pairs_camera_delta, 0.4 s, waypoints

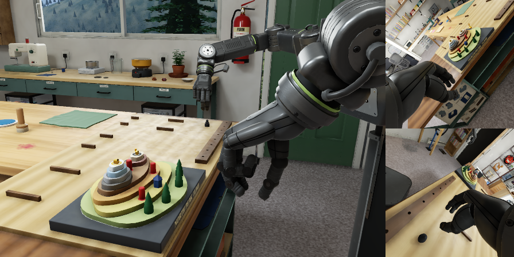R 48 -81 1158, -1 96 29, -15 28 -95, 30, tips 12 18 105, 20 61 105, 5 61 105, -8 34 55, -18 32 50. L 73 72 385, -1 96 30, 86 16 -49, 15, tips 13 -25 105, 20 -54 105, 6 -53 106, -8 -34 56, -18 -33 50. Base. Camera 366, 1 -96 -30

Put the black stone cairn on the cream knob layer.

R: position x=+7 y=+25 z=+51 rotation rx=+0.7 ry=+0.5 rz=+0.0 grip=+1 thumb thumb_x=+0 thumb_y=+0 thumb_z=+0 index index_x=+0 index_y=+0 index_z=+0 middle middle_x=+0 middle_y=+0 middle_z=+0 ring ring_x=+0 ring_y=+1 ring_z=+0 little little_x=+1 little_y=+0 little_z=-1 | L: position x=+0 y=+0 z=+0 grip=-1 thumb thumb_x=+0 thumb_y=+0 thumb_z=+0 index index_x=+0 index_y=+1 index_z=+0 middle middle_x=+0 middle_y=+0 middle_z=+0 ring ring_x=+0 ring_y=+0 ring_z=+0 little little_x=+0 little_y=+0 little_z=+0 | base forward=+0 left=+0 turn_left=+0.0
